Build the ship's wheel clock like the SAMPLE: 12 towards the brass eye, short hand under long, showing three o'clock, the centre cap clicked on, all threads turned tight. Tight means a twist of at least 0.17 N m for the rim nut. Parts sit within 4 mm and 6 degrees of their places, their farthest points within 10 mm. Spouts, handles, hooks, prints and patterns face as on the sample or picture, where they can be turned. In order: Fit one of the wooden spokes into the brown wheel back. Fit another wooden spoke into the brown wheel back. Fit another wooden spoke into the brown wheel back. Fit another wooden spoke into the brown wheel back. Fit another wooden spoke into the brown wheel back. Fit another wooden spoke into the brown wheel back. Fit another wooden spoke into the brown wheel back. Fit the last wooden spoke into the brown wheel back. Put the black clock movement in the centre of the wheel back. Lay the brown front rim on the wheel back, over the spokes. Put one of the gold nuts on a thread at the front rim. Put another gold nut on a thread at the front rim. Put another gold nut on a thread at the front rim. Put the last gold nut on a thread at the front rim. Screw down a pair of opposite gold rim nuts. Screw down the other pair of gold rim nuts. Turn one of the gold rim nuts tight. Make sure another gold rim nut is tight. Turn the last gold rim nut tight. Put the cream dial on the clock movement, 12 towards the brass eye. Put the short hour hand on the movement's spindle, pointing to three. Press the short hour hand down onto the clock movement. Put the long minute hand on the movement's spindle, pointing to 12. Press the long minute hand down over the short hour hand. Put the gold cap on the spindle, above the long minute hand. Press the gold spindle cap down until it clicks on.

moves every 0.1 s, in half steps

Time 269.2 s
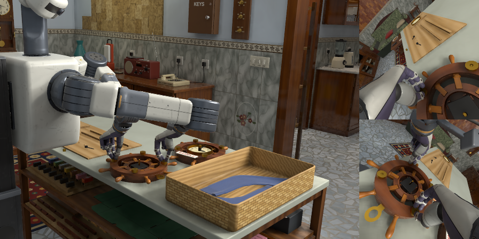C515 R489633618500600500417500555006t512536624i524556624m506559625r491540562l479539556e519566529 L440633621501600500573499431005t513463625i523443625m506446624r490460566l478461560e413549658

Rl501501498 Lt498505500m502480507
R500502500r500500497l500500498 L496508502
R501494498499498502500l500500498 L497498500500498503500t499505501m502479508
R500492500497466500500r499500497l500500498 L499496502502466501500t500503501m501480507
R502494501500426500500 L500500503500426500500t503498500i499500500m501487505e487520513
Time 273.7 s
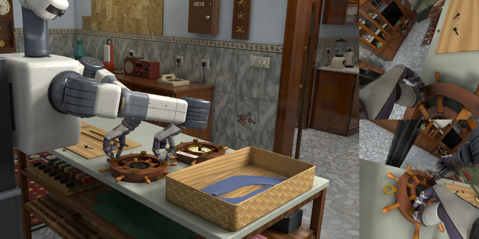C515 R490632618500600500403500477007t515536624i524558625m506557625r490541566l479539559e513569547 L440633621500600500600500507007t515464624i524442626m507444625r490460566l478461560e407555663

R497500500500394500500 L499500502500396500500m499498500
R497500500500392500500 L499500502500394500500e435512540
R498500499498392499500e460486568 L497502500500394500500m500499500
R500500500498394499500 L497502500500396500500
R500500500498394499500e472476544 L500500500501394498500e413500538
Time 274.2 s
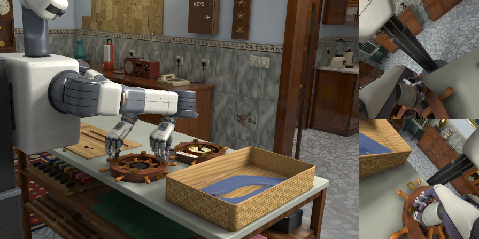C515 R489632618499600500460499408007t515536624i524558625m506557625r490541566l479539559e504566564 L440633622499600500555500584008t515464624i524442626m506442625r490460566l478461560e391558672

R500502500500394500500 L498500499501394498500
R498506499500418500500 L498506499498420499500e430496523
R498518499500460500500 L498518499498460499500
R503520500498516499500 L502520501500516500500
R504518501500564500500e502520494 L503518503502566501500
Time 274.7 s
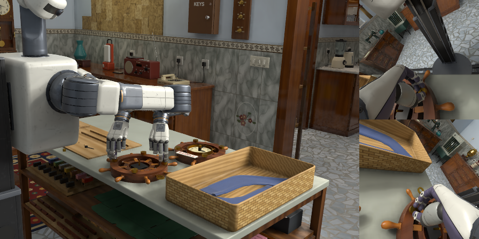C515 R489633617501600499495499400006t515536624i524556625m506557625r490541566l479539559e501563569 L439633621500600500522500598006t516464624i523442626m506444623r490460566l478461560e379557676

R503518505500596500500i500502501e509526482 L505518504502598501500
R502518504502610501500m500501501e522528466 L503516503500610500500t498501501m500496503
R500518503502612501500e530530450 L502516501499612502500
R500516503502610501500i500505502e536524439 L502516501500612503500t494503501m501494504
R502516504502610501500i500506502e539524429 L503516500500610503500t493503501i500501499m501492504
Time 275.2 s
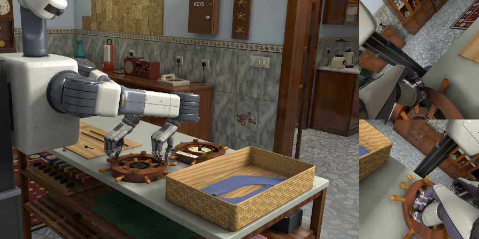C515 R489633617501600499419500441006t515535624i523554624m506559625r490541566l479539559e507568560 L440634621501600500590499544004t519463624i524441626m506448622r490460566l478461560e398557668

R503518505502612501500i501507502m500500501e542520413 L501516498500612503500t492502500i500502499m501490505
R502518504502612501500i501507502e541516405 L501516498500612503500t493503501m501489506e560488458
R502516504500610500500i501508503e536510401 L500516497500610503500t492504501m501489506e550486463
R503516503500610500500i501510503e532506400 L498516499499612504500t492504501i500501500m501488506e542484467
R503516503500612500500e526500400 L497516500499612504500m501486506e533482472
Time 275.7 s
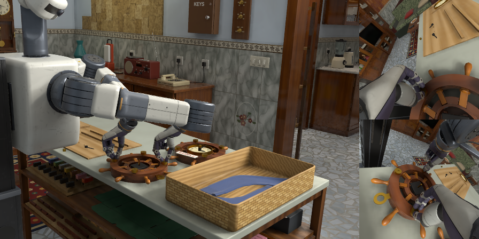C515 R489633617501600499404501529006t515535624i523553624m506559626r490541566l479539559e516569538 L440633621501600500589499454003t514463624i524443625m506447623r490460566l478461560e411552660

R502516501500586503500t500501500i502512503m500499499e517498424 L499516502500586503500m501485506
R503514503502546504500i502513504m500497499 L499516502500546503500t496505501m501485506
Ri502513504 L500518503500516503500t498505501m501484506
Ri503514505m500497499 L499518504i500501500
Rt501500500i503514504 Lt501502500m501483507
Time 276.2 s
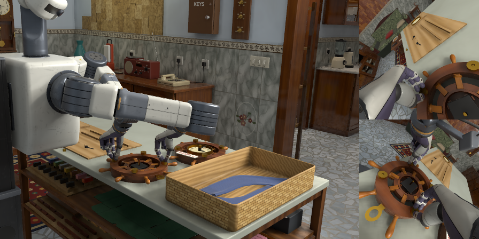C515 R489633617499600500417499555006t515536624i523554624m506559626r490541566l479539559e519568528 L440633621500600500572500431008t510467625i524443625m506445623r490460566l478461560e413549658

R500514503i503515504m500497498 L500514503t502501500m501482507
R500506503497502500500i503516504 L500506503t503499500
R502498501497494500500 L500498503500492500500t503499500m502482507
R502494501498458499500i501505501m500496499 L501498506500458500500t503497500m501483507
R502494501500420500500i498492498 L499500504502420501500i500499500e486522514
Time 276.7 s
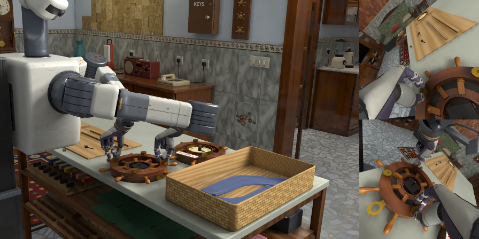C515 R490632617500600499408501539011t515536624i525567628m507556625r490541566l479539559e519569531 L440633621500600500584500446016t514466625i524443625m507428631r490460566l478461560e412550659

R500498503502398501500i498490497m500499500 L500500503500400503500i500499500m499507498
R499500504500394503500i499493498m500502501 L500500503500394500500m499514495e470518525
R497502503499394502500e462496601 L499502502500396500500m499513495
R499500502498394499500 L500500500500396500500
R499496502500394500500i500499500e458480587 L500500500500394500500
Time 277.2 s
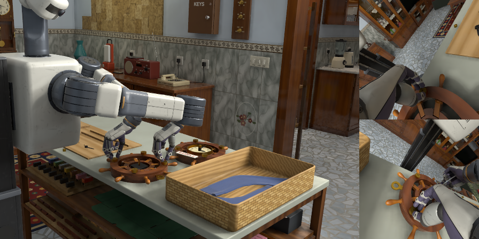C515 R489632618500600500413500451007t515536624i524558626m507557625r490541566l479539559e510569553 L440632621499600500594501533010t515465625i524442625m506439627r490460566l478461560e404555665

R497500500500392500500 L499502502501392498500m500504498
R500500500500394500500 L500500503501394498500e419506543
R500502500498394499500e468482549 L500500503500396500500m500505497
R500500500498392499500 L502500501500394500500m500506497
R497502500500402500500 L500504500500404497500
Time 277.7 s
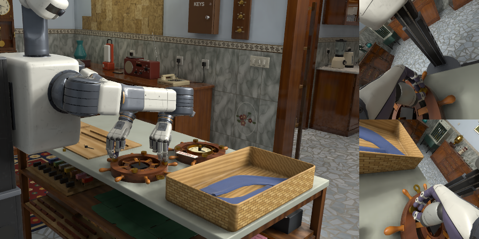C515 R489632618499600499486499401007t515536624i524558626m507557625r490541566l479539559e502565567 L440633622499600500530500595007t515465625i524442625m506444624r490460566l478461560e385556674

R498512499500438500500e493488512 L497514500500438497500m500500501
R501518498500486500500 L498518499498484499500m500498501
R503520500500544500500 L501518498500546500500t500500499e541508487
R503518503500588500500 L503518500502590501500t501499499m500496502e581504473
R502518504500612500500 L503516500502612501500m500495503e597506463
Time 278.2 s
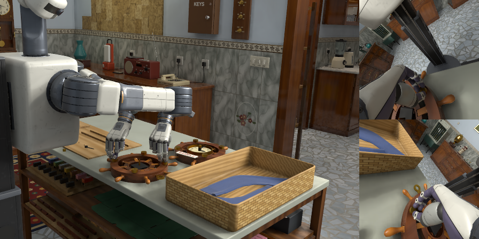C515 R490633617501600499468499405005t515536624i524555625m507557625r490541566l479539559e502565567 L440634622501600501548499588004t517463624i524442625m506447622r490460566l478461560e385557674

R500518503502616501500i500504501 L501516498499616502500m500494504e592504459
R497518503502616501500m500501501 L501516498499618502500m501492505e588502455
R499516504502618501500i500506502 L501516498500620503500t495501501m501491505e586496451
R502516504502620501500i501507502m499501501 L501516498500620503500t493501501i499502500e573490454
R503518505502618501500t500501500m499500501 L501516498500618503500t492501501m501488506e565488455
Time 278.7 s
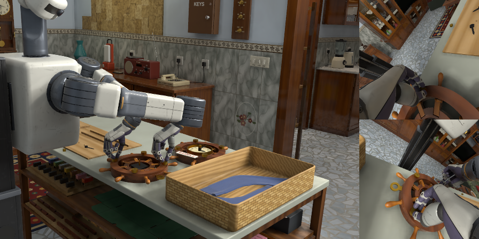C515 R489633617500600499404500473006t515536624i523555624m506559625r490541566l479539559e511569552 L440633622501600500600499510003t520462624i524441626m506447623r490460566l478461560e404555665

R503516503500618500500i501508502 L498516499499618504500t491503501m501487506e551486462
R502516504500608500500i501508503 L497516497499608504500t490503500m501487506e542488467
R502516501500570503500i501509503 L498518499499572504500t491503500i500503499m501486506
R502516504500532503500t502500500i501510504m501499500 Lt494504500m501486506
R502516504i502511504m501498499 Lm501485506
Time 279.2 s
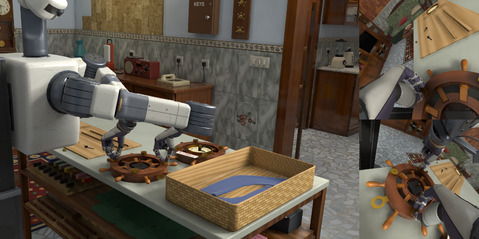C515 R489633617500600499405500532006t514535625i523554624m506559626r490541566l479539559e517570535 L440633621500600500588500452005t510464624i524442626m506446623r490460566l478461560e412551659

Ri502512504 Lt499504501m501484507
Rt502501500i502513504 Lt501502501m501483507
R503516503500520500500i502514504 L500516503500522500500t503501501m501482507
R504514501500548500500i503515504m499498499 L500516503500550500500t504500500m501482507
R504514501499552502500e510494456 L500516503500552500500t504500500m501481507
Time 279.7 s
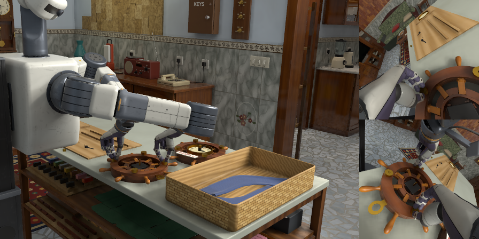C515 R490633617500600500413500549007t516536625i523554625m507561626r490541566l479539559e518570531 L440633621500600500577500436008t512466625i524442626m506445624r490460566l478461560e413550658

R503514503499532502500i503516504m499496499 L502516504499530502500t503499500m502480507
Rt499500500i503517503m499495498 L501518506499512502500t503499500i499503499m502481507
Rm500494498 Lt502498500m502481507
Ri503518504 Lt502498500
R503510503i501504501m500495498 L502516504m501480508
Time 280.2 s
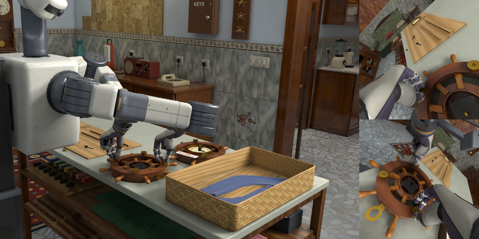C515 R489633617500600500417500555015t516535625i526571628m506559626r490541566l479539559e519569528 L440633621500600500572500431008t515465625i524442625m506444624r490460566l478461560e413549658

R503500503i498490498m500495497 L502506504i499503499
R503492503499494502500i498488497 L501498506500492500500t501498499m501479508
R503492503499458502500m500494497 L501498506502456501500i499504499e495508506
R503494503499420502500m500495498 L499502504502420501500t499500500i501500500m501491503
R499498504500398503500i500499500m500502501 L500500503500400500500i501498500m499513495e479520519
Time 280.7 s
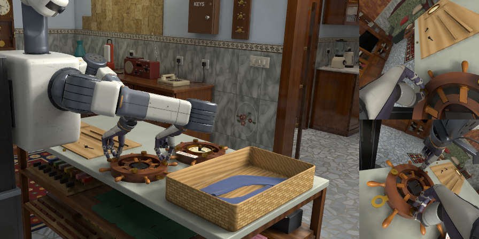C515 R490632617500600499403500522005t515536625i524558625m506554623r490541566l479539559e517568535 L440632621499600500592501462014t515464624i523444625m507426631r490460566l478461560e412551659

R497502503500394503500m500504502 L499504502500396500500i501498501m499517494
R499500502500392500500e465498600 L502500501500394500500m499512495
R499498502500394500500 L499498502500394500500m500505498
R497500500500392500500 L499500502501394498500m500503499e440512539
R497500500500394500500e461484574 L499500502500394500500m500504499
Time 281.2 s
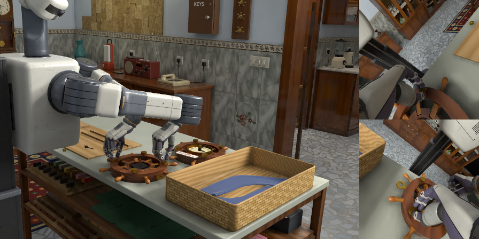C515 R489632618499600500424499435007t515536625i524558625m506558625r490541566l479539559e508569557 L440632622500600500586500550009t515464625i524443626m507439627r490460566l478461560e400556667

R500500500500394500500 L500502500500394500500m500505498
R500500500498394499500 L502502501500394500500e413502541
R498502499498392499500e476474540 L497502500501394498500m500501500
R497502500500402500500e483458530 L497502500501402498500
R500512500500440500500 L498512499498440499500
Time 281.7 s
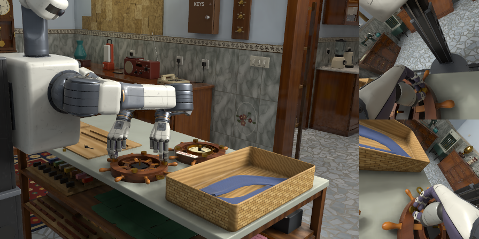C515 R489632618499600500501500400007t515536625i524558625m506558625r490541566l479539559e502562568 L440633622499600500516500599007t515464625i524442626m507443625r490460566l478461560e381556676

R501520498500486500500 L501520498498488499500m500499500
R503520500500544500500e501516496 L502520501500546500500
R503516503500588500500e508522486 L503518503502588501500
R503514503499612502500e519528467 L503518503500612503500m500496502
R503514503500616503500i500503501e529530454 L503518500499618502500t498502500m500494503
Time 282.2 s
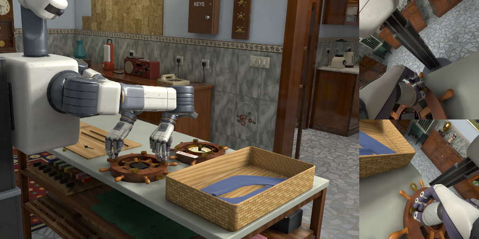C515 R490633617500600499450499413005t515536625i524555624m506557624r490541566l479539559e503563566 L440633622500600500563500577003t519462624i524442626m506446623r490460566l478461560e389557672

R500514503502616501500m500501501e537526438 L501516498499618502500t496503500
R500514503500618500500i500505502 L501516498499618502500t494504501i499500499m500493504
R500514503500616500500 L501516498500618503500t493503501m500491505e569496456
R503514503500618500500i501506502 L501516498500618503500t493503501i499501499m501490505e565490455
R505514504500616500500 L501516498500618503500t492504501m501489505
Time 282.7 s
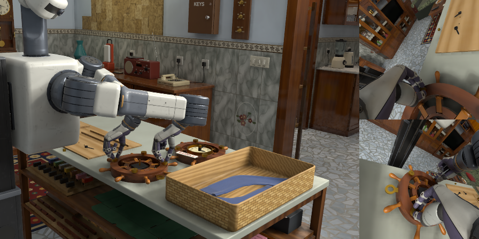C515 R490633617500600499400500493006t514536625i523555624m506559626r490541566l479539559e513567548 L440633622501600500600499491004t518463624i523442625m506446623r490460566l478461560e407554663

R503514503502608501500t501500499i501507502m500499500 L500516497500610503500i500501500m501489505e542486467
R502514504502570501500i501508503 L498516499500572503500t493504501m501488506e528494479
R502514504502530501500i501509503m500498500 Lm501487506e513502490
Rt501500500i502510503m500497499 Lt497504501m501487506
Li500502500m501486506
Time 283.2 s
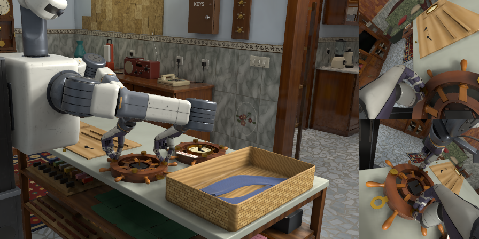C515 R489633617500600500405500532007t515535624i523555624m506559626r490541566l479539559e518568535 L440633621501600500588499452005t512464624i523442625m506445623r490460566l478461560e412551659

R503514503t500502500i502511503 Lm501485506
R504514501499506502500 L500518503500506503500t499504501m501485507
R504514501497528500500t500502500i502512503 L500518503500528503500m501484507
R504514501498552499500m500497498 L500518503500554503500t500505501i501502500
R504514501500548500500i502513503 L500518503500548503500m502483507
